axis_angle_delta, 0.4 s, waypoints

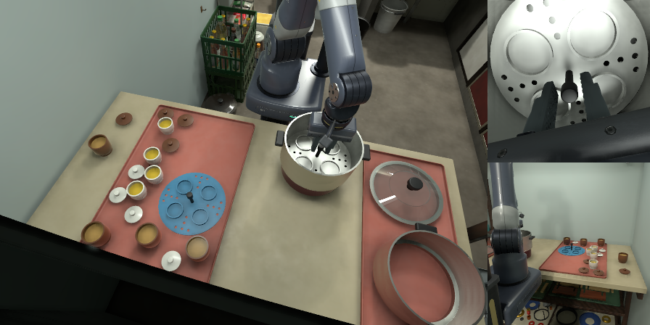R 377 177 134, -1 0 -100, 8 -100 0, 29. Base. Camera 835 60 738, -50 -12 -86, -25 97 1

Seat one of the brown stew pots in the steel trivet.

position: 0.1 -0.1 2.0; rotation: -0.11 -0.63 -0.77 0.3
base: 0.0 0.0 0.0
